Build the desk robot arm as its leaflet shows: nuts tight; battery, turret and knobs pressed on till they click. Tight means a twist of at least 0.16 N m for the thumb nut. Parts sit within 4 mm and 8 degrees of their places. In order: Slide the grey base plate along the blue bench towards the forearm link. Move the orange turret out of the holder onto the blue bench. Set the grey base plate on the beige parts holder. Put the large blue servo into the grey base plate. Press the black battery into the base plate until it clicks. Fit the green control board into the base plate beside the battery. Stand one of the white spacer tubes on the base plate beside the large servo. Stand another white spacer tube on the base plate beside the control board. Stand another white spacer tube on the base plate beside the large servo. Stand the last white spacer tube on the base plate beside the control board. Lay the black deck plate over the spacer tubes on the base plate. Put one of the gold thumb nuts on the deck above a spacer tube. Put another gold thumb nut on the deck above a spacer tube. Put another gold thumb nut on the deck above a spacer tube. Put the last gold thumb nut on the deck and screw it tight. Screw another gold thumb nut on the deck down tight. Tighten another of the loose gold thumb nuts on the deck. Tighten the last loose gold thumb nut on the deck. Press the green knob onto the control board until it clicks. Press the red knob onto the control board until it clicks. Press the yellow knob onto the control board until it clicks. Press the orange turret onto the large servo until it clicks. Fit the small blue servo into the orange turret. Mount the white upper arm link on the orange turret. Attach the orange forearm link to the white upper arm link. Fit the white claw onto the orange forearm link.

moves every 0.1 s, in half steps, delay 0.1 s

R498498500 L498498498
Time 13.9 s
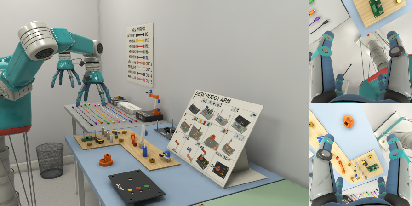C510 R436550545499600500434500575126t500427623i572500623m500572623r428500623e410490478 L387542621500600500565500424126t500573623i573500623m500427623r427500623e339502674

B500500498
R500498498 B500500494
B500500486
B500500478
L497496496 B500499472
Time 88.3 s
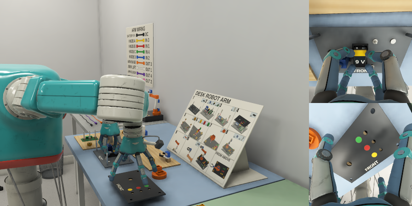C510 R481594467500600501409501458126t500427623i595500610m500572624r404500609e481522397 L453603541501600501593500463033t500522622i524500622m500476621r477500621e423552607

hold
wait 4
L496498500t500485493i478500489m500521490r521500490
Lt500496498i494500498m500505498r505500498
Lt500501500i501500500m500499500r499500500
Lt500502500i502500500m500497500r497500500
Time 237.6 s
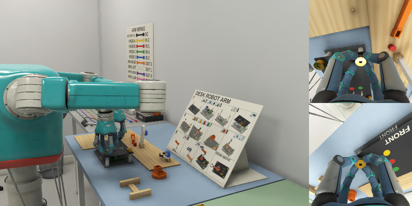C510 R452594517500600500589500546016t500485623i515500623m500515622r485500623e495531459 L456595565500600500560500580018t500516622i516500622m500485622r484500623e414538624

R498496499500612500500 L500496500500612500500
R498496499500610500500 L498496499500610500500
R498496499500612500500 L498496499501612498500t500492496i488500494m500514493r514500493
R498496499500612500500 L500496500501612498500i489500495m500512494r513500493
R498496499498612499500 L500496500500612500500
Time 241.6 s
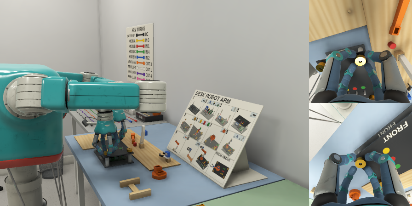C510 R452594517500600500583499556026t500481623i520500623m500521623r480500623e495531459 L457594565500600500550500587026t500520623i520500623m500480623r480500623e414538624

R498500499500436500500t500504500i495500500m500495500r505500500 L498500499500438500500t500495500i495500500m500506500r506500500
R500500500500464500500t500504498i496500498m500497498r504500498 L498500499500464500500t500497499i495500498m500506498r506500498
R500500500500486500500t500510496i490500495m500490495r511500495 Lt500492496i488500494m500512494r512500494
Rt500514493i483500490m500484491r517500490 Lt500489494i483500491m500516491r516500491
Rt500515492i482500490m500482491r518500490 Lt500489494
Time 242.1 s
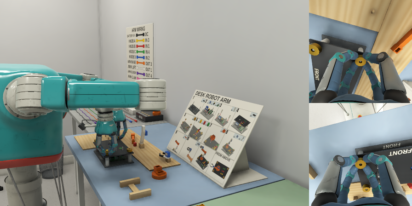C510 R452594516500600500552500585018t500485623i516500623m500517622r484500623e495530459 L457595565500600500510500600017t500515623i515500623m500485623r485500623e414540624

Rr518500490 L498498499500500500500i484500491m500515491
R499496502500526500500 L498496499500524500500t500489494i484500491m500516491r516500491
R499496502500570500500m500483491 L498496499500570500500
R499496502500600500500 L498496499500600500500t500488494i483500491r517500491e504480500
R500496500500610500500 L498496499500610500500m500516491
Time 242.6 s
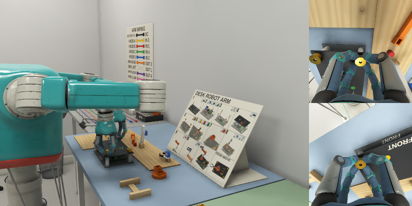C510 R452594517500600500577500563017t500485623i515500622m500516622r485500622e495531459 L456595565500600500543500590016t500515622i515500622m500485622r485500622e414540624

R500496500501612498500e502504496 L498496499500610500500
R500496500501612498500 L498496499500612500500
R498496499500612500500 L498496499500612500500
R500496500500612500500 L498496499500612500500
R498496499500612500500 L498496499500610500500
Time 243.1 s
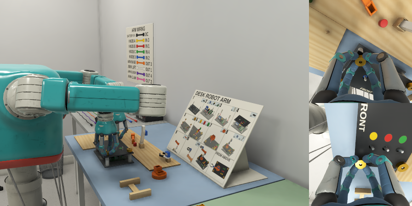C510 R452594517500600500594500465017t500485623i515500622m500516622r485500622e495533459 L456595565500600500600500509016t500515622i515500622m500485622r485500622e415536624

R498496499501612498500 L498496499500612500500
R498496499500612500500 L498496499500612500500
R498496499500610500500 L498496499500612500500
R498496499500610500500 L498496499500612500500
R498496499500612500500 L498496499500612500500
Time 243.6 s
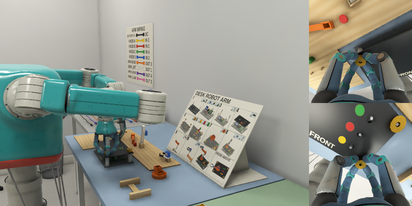C510 R452594517500600500517500401017t500485623i515500622m500516622r485500622e495538458 L456595565500600500557500418016t500515622i515500622m500485622r485500622e415534624

R498496499500612500500 L498496499500610500500
R498496499498612499500 L498496499500612500500
R496496498498612499500 L498496499500612500500
R496496498500612500500 L498496499500612500500e499488502
R496496498500610500500 L498496499500612500500
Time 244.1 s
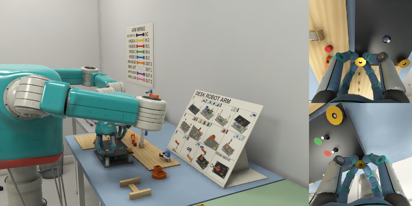C510 R452594517500600500423500436017t500485623i515500622m500516622r485500622e494543458 L456595565500600500458500409016t500515622i515500622m500485622r485500622e415532624

R496496498500610500500 L498496499500612500500
R496496498500612500500t500507497i491500496m500491496r509500496 L498496499500612500500t500494497i491500496m500509496r509500496
R496496498500612500500t500499500i499500500m500499500r501500500 L498496499500610500500t500501500i499500500m500501500r501500500
R498496499500562500500t500499500i501500500m500501500r499500500 L498496499500562500500t500502500i501500500m500499500r499500500
R498498499500472500500t500498500i503500500m500503500r498500500 L498496499500472500500t500503500i503500500m500497500r497500500
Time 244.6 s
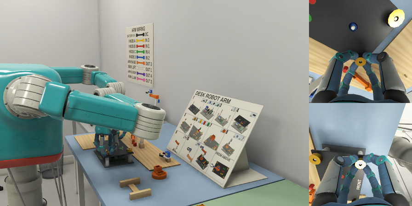C510 R452594517500600500405500530019t500484624i516500623m500517623r483500623e493549457 L457595565500600500401500486018t500516623i516500623m500484623r484500623e416530624

R498498499500412500500t500497499i504500499m500504499r497500499 L498496499500410500500t500503499i504500499m500497499r497500499
R498498499500392500500t500495500i505500500m500505500r495500500 L498498499500392500500t500503500m500496500r496500500
R498496499500388500500i503500500m500503500r496500500 L498498499500390500500i503500500m500497500r497500500
R500496500500388500500t500497500i502500501m500502501 L498498499500388500500t500502500e500500500
R500498500501390498500i501500501 L498496499501388498500t500502500m500498500r498500500
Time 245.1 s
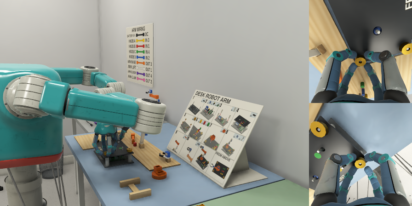C510 R452594517500600500414500449029t500479623i521500622m500521622r479500623e493545457 L456595565500600500444500417027t500520623i520500622m500480623r480500623e415531624

R498498499501388498500 L497496501501388498500i502500500
R498496499500388500500i501500500 L497498501500388500500
R498496499500388500500 L500498500500388500500i501500500
R498498499500390500500 L501498498500390500500
R498498499500388500500 L498498499500388500500
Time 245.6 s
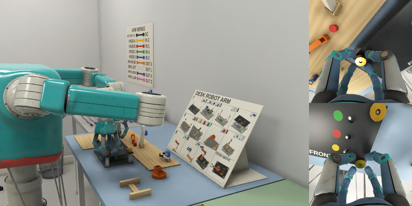C510 R452594517500600500500500400031t500478623i522500623m500522623r478500623e494540458 L457595565500600500544500410030t500522623i522500623m500478623r478500623e415532624

R500496500500388500500 L498496499500388500500
R498496499500390500500 L498496499501390498500
R498498499500390500500 L498498499501390498500
R500498500500388500500 L498498499500388500500
R500498500500388500500 L498498499500388500500
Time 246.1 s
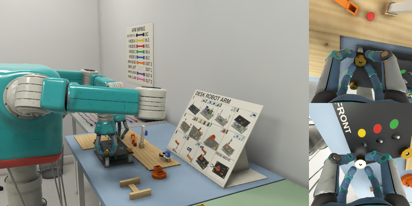C510 R452594517500600500587500450031t500478623i522500623m500522623r478500623e495535458 L456595565500600500600500493030t500522623i522500623m500478623r478500623e415535624

R498496499500390500500 L498496499500390500500
R498496499500388500500 L498496499500388500500
R498498499500388500500 L498498499500388500500e500504500
R498498499500390500500t500505500i495500500m500495500r504500500e499482506 L498498499500390500500t500496500i496500500m500504500r504500500
R498496499500388500500 L498496499500388500500
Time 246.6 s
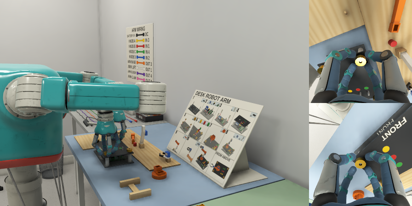C510 R452594517500600500587500550031t500478623i522500623m500522623r478500623e495532459 L456595565500600500557500582030t500522623i522500623m500478623r478500623e414538624

R497496501500412500500t500505500i495500500m500495500r504500500 L498496499500412500500r504500500
R498498499500458500500t500505500i495500500m500495500r504500500 L498498499500458500500t500496500i496500500m500504500r505500500
Ri495500500m500496500r504500500 Li496500500m500504500r505500500
Rt500502499i497500499m500497499r502500499 Lt500496500m500504500
Rt500506496i491500495m500491495r508500496 Lt500499499i497500498m500503498r504500498
R500498500500526500500t500510494i486500491m500485491r514500492 L498498499500526500500t500494497i491500495m500509495r510500494
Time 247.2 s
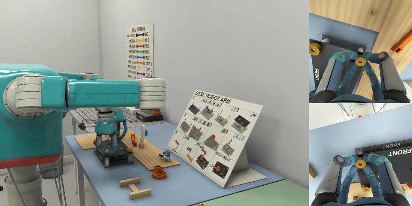C510 R452594517500600500552500585019t500484624i516500624m500517624r483500623e495529459 L456595565500600500510500600019t500516623i516500623m500484623r484500624e414539624

R498498499500570500500t500512494i484500491m500483491r515500492 L498498499500570500500t500490494i485500491m500515491r516500490
R498496499500600500500m500484491r515500492 L498496499500600500500t500492496i489500494m500512494r513500493
R498496499500610500500t500509496i488500494m500487494r512500495 L498496499501610498500i490500495m500511495
R498496499500610500500t500508496i489500494m500488494r510500495 L498496499501610498500
R498496499500610500500 L498496499500610500500
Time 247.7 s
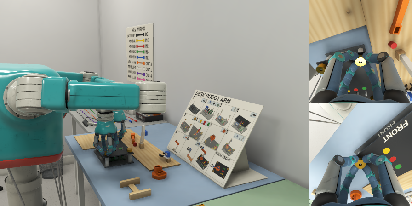C510 R452594517500600500593500536016t500485622i515500622m500515622r485500622e495532459 L456595565500600500568500573017t500515622i515500622m500485622r485500622e414537624

R498496499500612500500 L498496499500612500500r512500494
R498496499500612500500 L498496499500612500500
R498496499501612498500 L498496499500612500500
R498496499498612499500e499508502 L498496499500612500500
R498496499500612500500 L498496499500612500500
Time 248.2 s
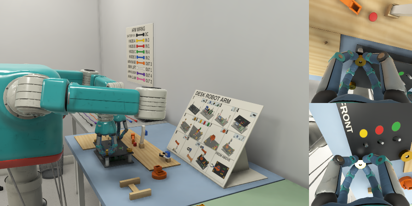C510 R452594517500600500578500438016t500485623i515500622m500515622r485500622e495536458 L457595565500600500598500478017t500515622i515500622m500485622r485500622e415535624

R498496499500612500500 L498496499500612500500
R498496499500610500500 L498494499500612500500
R498496499500610500500 L498494499500610500500
R498496499501612498500 L498496499500612500500
R498496499499612497500 L498496499500612500500
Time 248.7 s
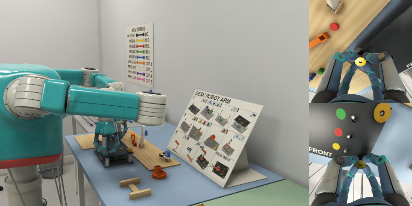C510 R452594517499600500485500401016t500485623i515500622m500515622r485500622e495540458 L457595565500600500530500404017t500515622i515500622m500485622r485500622e415533624

R498496499500612500500 L498494499500612500500
R498496499500612500500 L498494499500610500500
R498496499500610500500 L498496499500610500500e499488502
R498496499500610500500 L498494499500612500500
R498496499500612500500t500504498i494500498m500494497r505500498 L498494499500612500500t500496498i495500498m500506497r506500497
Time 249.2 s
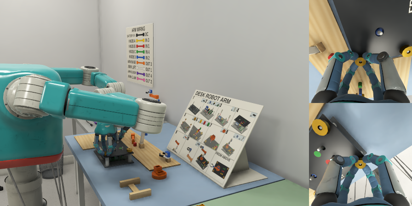C510 R452594517500600500407500463016t500485622i515500622m500515622r485500622e493545457 L457595565500600500432500426017t500515622i515500622m500485622r485500622e416531624

R498496499498612499500t500499500i499500500m500499500r500500501 L498496499500612500500t500499500i499500500m500501500r501500500
Rt500498500i501500500m500501500r499500500 L498494499500562500500t500502500i501500500m500498500r499500500
R498496499500476500500t500497500i503500500m500503500r497500500 L498496499500476500500t500503500i503500500m500497500r497500500
R498498499500414500500t500497499i504500499m500504499r496500499 L498496499500414500500t500503499i503500499m500497499r497500499
R498498499500394500500t500497500 L498498499500394500500
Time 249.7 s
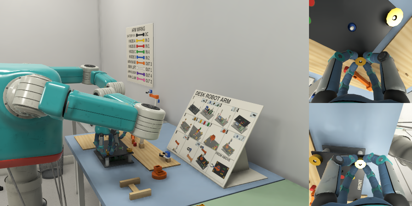C510 R452594517500600500402500520021t500483623i517500623m500517623r483500623e492548457 L457595565500600500403500476021t500517622i517500622m500483622r483500623e416529624

R498496499500392500500m500503500 L498498499500392500500t500502500i503500500m500497500r497500500
R498496499500392500500t500498501i502500501r499500501 L497498501500392500500t500502501i503500501m500497501r497500501
R498498499500392500500i502500501m500502501r499500501 L497498501500392500500t500502501e499500502
R498498499500392500500t500498500i502500501r499500501 L498498499500394500500t500502501i502500501m500498501
R500496500500394500500 L500496500501394498500
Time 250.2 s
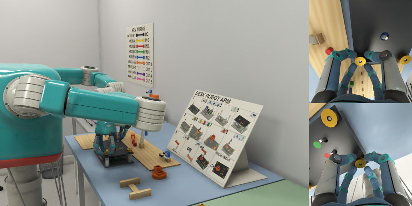C510 R452594517500600500430500428028t500479623i521500622m500521623r479500623e494543458 L456595565500600500469500405028t500521622i521500622m500479623r479500623e415531624

R500496500500392500500t500499500r499500500 L498496499501392498500r499500500
R498498499500392500500m500501500e504478502 L498496499500392500500
R498498499500394500500 L498498499500392500500
R498496499500392500500 L498498499500392500500
R498498499500392500500 L498498499500394500500
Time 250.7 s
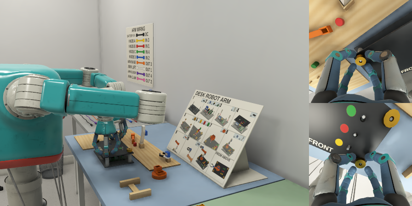C510 R452594517501600500523500403031t500478623i521500623m500522623r478500623e495537458 L456595565500600500564500423030t500522623i522500623m500478623r478500623e415533624

R498498499500394500500 L498498499500394500500
R498496499500392500500 L498498499501392498500
R498496499499392502500 L498496499501392498500
R500498500500392500500 L498496499500392500500
R500498500500392500500t500505500i496500500m500495500r504500500 L498498499500392500500t500495500i496500500m500505500r504500500
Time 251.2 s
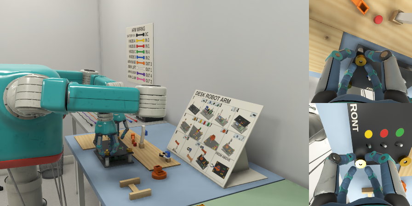C510 R452594517500600500595500468031t500478623i521500623m500522623r478500623e495534459 L456595565500600500599500513030t500522623i522500623m500478623r478500623e415535624

R498498499500392500500 L500498500500392500500
R498498499500408500500t500505500i496500500m500495500r504500500 L498498499500408500500t500495500m500505500r504500500
R498498499500436500500t500505500i496500500m500495500r505500500 L498498499500436500500t500495500i496500500m500505500r505500500
R498498499500464500500i496500500m500495500r505500500 L498498499500464500500i496500500m500504500r505500500
Rt500501499i498500499m500498499r502500499 L498498499500486500500t500499500i499500500m500501500r501500500
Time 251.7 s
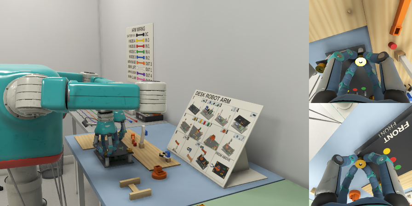C510 R452594517500600500586500552020t500483623i517500623m500517623r482500623e495531459 L456595565500600500555500584020t500516623i518500623m500483623r482500623e414538624

Rt500505497i493500496m500492496r507500496 Lt500495497i494500497m500508496r507500496
R500498500500500500500t500510495i487500493m500486492r513500493 Lt500490494i487500493m500515491r514500492
Rt500512494i484500492m500484491r515500492 Lt500487493i484500491m500518490r517500491
Ri485500492 Lm500518490r517500491
R498496499500522500500t500517490i477500486m500476485r523500486 L498496499500522500500t500485491i481500489m500522487r520500488
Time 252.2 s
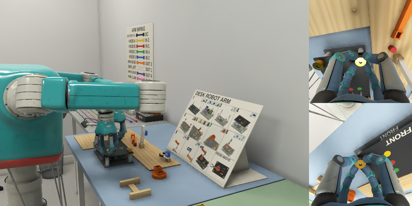C510 R452594517500600500582500557017t500485623i515500622m500515622r485500622e495531459 L456595565500600500550500587016t500515623i515500622m500485622r485500622e414539624

R498496499500562500500t500522485i470500478m500470477r529500478 L498496499500562500500t500483490i479500487m500524485r522500486
R498496499500590500500t500523484i469500477m500469476r530500477e500504500 L498496499500590500500r523500486e502484501
R498496499501600498500i469500476m500469476r530500477 L498496499500598500500t500483490
R498496499501600498500 L498496499500600500500
R498494499500598500500 L498496499500600500500
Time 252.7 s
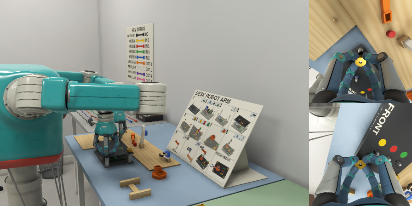C510 R452595517500600500600500502015t500486622i514500622m500514622r486500621e495532459 L456595565500600500589500545015t500514622i514500622m500486622r485500622e415536624

R498494499500600500500 L498496499500600500500
R498496499500600500500 L498496499500600500500
R498496499500600500500 L498496499500600500500
R498494499500600500500 L498496499500600500500
R498494499500590500500 L498496499498588499500
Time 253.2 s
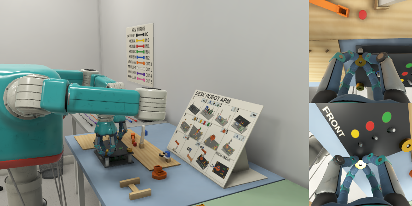C510 R452595517500600500561500421015t500486622i514500621m500514622r486500621e495536458 L457595565500600500589500455015t500514622i514500622m500486622r485500622e415534624

R498496499500570500500 L498494499498568499500
R498496499500554500500 L498494499500556500500
R498494499501550498500 L498496499500552500500
R498494499499550497500 L498496499501550498500
R498496499500552500500 L498494499501552498500
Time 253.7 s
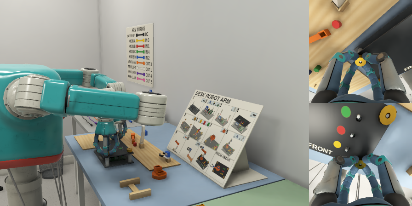C510 R452595517500600500500500400015t500486622i514500621m500514622r486500621e495539458 L457595565500600500543500410015t500514622i514500622m500486622r485500622e415533624

R498494499500552500500 L498496499500552500500
R498494499500550500500 L498496499500550500500
R498496499500550500500 L498494499500550500500
R498494499500552500500 L498494499500552500500t500482489i477500486m500526483r524500485
R498494499500550500500 L498496499500552500500t500479486i474500482m500529479r527500481
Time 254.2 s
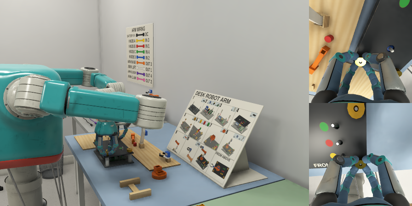C510 R452595517500600500454500411015t500486622i514500621m500514622r486500621e494542458 L457595565500600500497500400015t500514622i514500622m500486622r485500622e415532624

R498496499500550500500 L498496499500550500500t500477484i471500479m500531476r529500478e500490500
R498494499500544500500 L498494499500542500500t500476483i470500478m500533474r531500477
R498494499500530500500 L497494501500530500500
R498496499501520498500 L497494501500522500500
R498494499501518498500 L497494501500518500500
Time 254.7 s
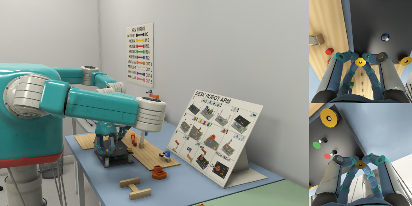C510 R452595517500600500422500437015t500486622i514500621m500514622r486500621e494544457 L457595565500600499458500409015t500514622i514500621m500486622r486500622e415531624

R498498499500498500500 L498496499500498500500
R498498499
hold
hold
hold
R498496499500522500500
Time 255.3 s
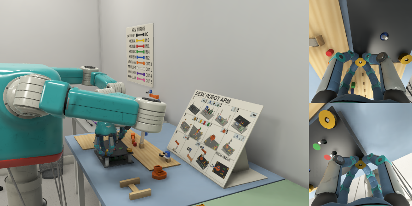C510 R452595517500600500421500439015t500486622i514500621m500514622r486500621e494544457 L457595565500600499456500410015t500514622i514500621m500486622r486500622e415531624

R498496499500544500500
R498496499500554500500
R498496499500552500500
R498496499500540500500
R498496499500526500500
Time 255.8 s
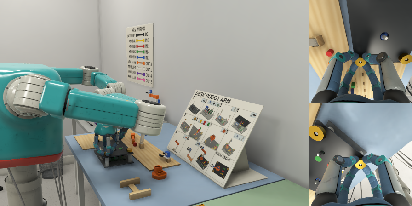C510 R452595517500600500405500470014t500486622i514500621m500514622r486500621e493546457 L457595565500600499456499410015t500514622i514500621m500486622r486500622e415531624

R498498499500492500500 L498496499
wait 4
Rt500515491i479499487m500478486r521499487 Lt500484490i479500487m500524485r521500487
Rt500504499i494500498m500494498r506500498 Lt500496498i495500498m500506497r506500498
Rt500499500i501500500m500501500r499500500 Lt500501500i501500500m500499500r499500500
Rt500498500i502500500m500502500r498500500 Lt500502500i502500500m500498500r498500500
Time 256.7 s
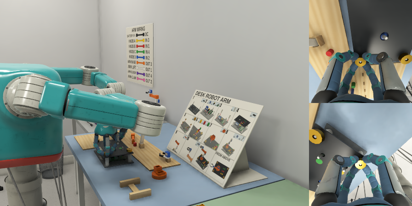C510 R452595517500600500404500473016t500485622i515500622m500515622r485500622e493546457 L457595565500600499456500410017t500515622i515500622m500485623r485500622e415531624

R498498499t500497499i503500499m500503499r497500499 L498498499t500503500i503500500m500497500r497500500
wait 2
Ri501500501m500502501r499500501 Lt500502500i502500500m500498500r499500500
Rt500498501i502500501m500502501r498500501 Lt500502500m500498500r498500500
Rt500497501i502500501m500502501r498500501 Lt500503501i503500501
Ri502500501m500502501r498500501 Lm500498501r498500501
Rt500498501i502500501r498500501 Lr498500501
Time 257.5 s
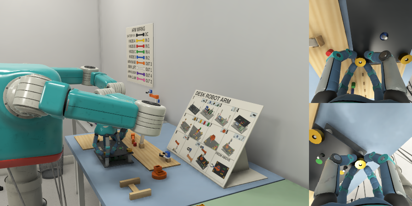C510 R452595517500600500404500473027t500480622i520500622m500520623r480500622e493546457 L457595565500600499455499410027t500521623i520500623m500480623r480500623e415531624

R498494499 L498494499m500499500
R498482499 L498482499
R498468499 L498468499
R498458499 L498458499
R498458499 L498458499
R498468499 L498468499
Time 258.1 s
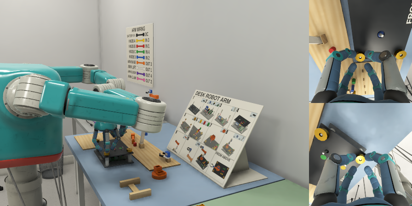C510 R452589517500600500404500473029t500478623i521500623m500521623r479500623e494543458 L457590565500600499456500410029t500521623i521500623m500479623r479500623e415528624

R497480501 L498480499
R499490502 L498488499
R500494500
hold
hold
